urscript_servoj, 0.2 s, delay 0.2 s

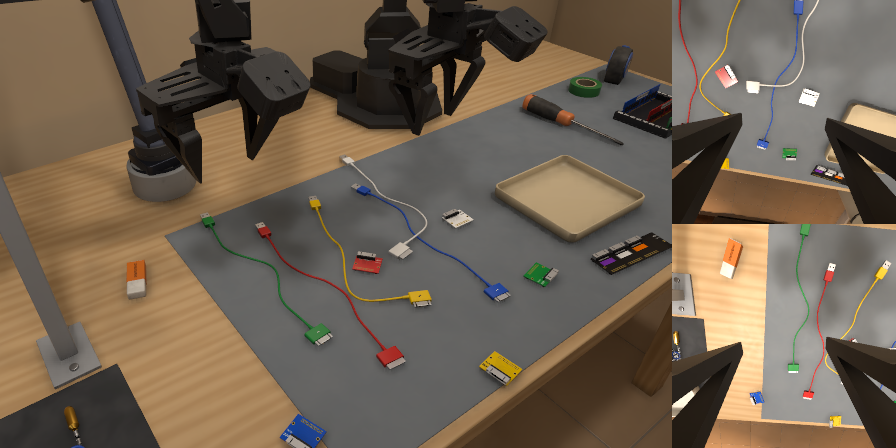R joints 61 25 62 3 95 61, 285 -53 187, -5 0 -100, 0 100 0, 66. L joints 42 10 85 -2 85 45, 369 198 181, 2 2 -100, -5 100 2, 66. Camera 740 -326 498, -58 55 -61, 69 72 -1
servoj([1.0576, 0.4333, 1.0875, 0.0459, 1.6499, 1.0602]) # right
rq_move(0) # right
servoj([0.7344, 0.1813, 1.4807, -0.0267, 1.4792, 0.7886]) # left
rq_move(0) # left

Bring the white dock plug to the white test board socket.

servoj([1.0577, 0.4334, 1.0936, 0.0672, 1.6450, 1.0469]) # right
servoj([0.7344, 0.1823, 1.4806, -0.0267, 1.4792, 0.7661]) # left
